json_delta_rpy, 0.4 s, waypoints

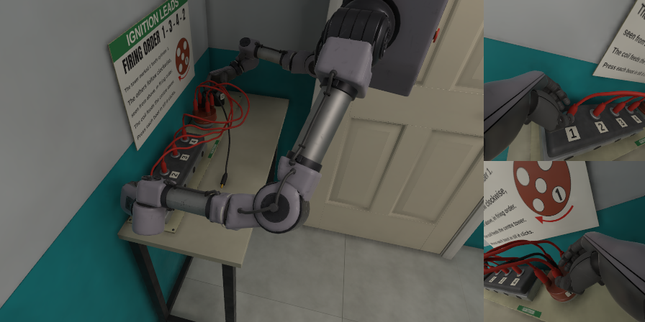R 594 -94 942, -21 83 -51, 97 25 1, 19, tips 15 29 124, 22 64 126, 5 62 126, -12 43 56, -28 40 51. L 486 416 925, 21 -78 -59, -97 -25 0, 18, tips 15 -32 124, 22 -66 126, 5 -64 126, -12 -42 56, -28 -40 51. Base. Camera -75 861 1647, 36 -64 -68, -87 -49 1

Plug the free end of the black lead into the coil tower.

{"right": {"position": {"x": -19.9, "y": -2.2, "z": 57.2}, "rotation": {"roll": 1.7, "pitch": -5.8, "yaw": -0.1}, "grip": 0.30, "thumb": {"thumb_x": 0.0, "thumb_y": -4.2, "thumb_z": 0.0}, "index": {"index_x": 0.8, "index_y": 5.0, "index_z": -0.3}, "middle": {"middle_x": 0.0, "middle_y": 6.4, "middle_z": 0.0}, "ring": {"ring_x": 0.1, "ring_y": -3.0, "ring_z": 8.4}, "little": {"little_x": 0.5, "little_y": -1.8, "little_z": 8.2}}, "left": {"position": {"x": -60.3, "y": 17.5, "z": 16.0}, "rotation": {"roll": 15.5, "pitch": 9.3, "yaw": -9.6}, "grip": 0.30, "thumb": {"thumb_x": 0.0, "thumb_y": 6.5, "thumb_z": 0.0}, "index": {"index_x": 0.7, "index_y": -3.4, "index_z": -0.8}, "middle": {"middle_x": 0.0, "middle_y": -5.2, "middle_z": -1.0}, "ring": {"ring_x": 0.1, "ring_y": 1.6, "ring_z": 8.1}, "little": {"little_x": 0.2, "little_y": 1.6, "little_z": 6.6}}, "base": {"forward": 0.0, "left": 0.1, "turn_left": 0.0}}
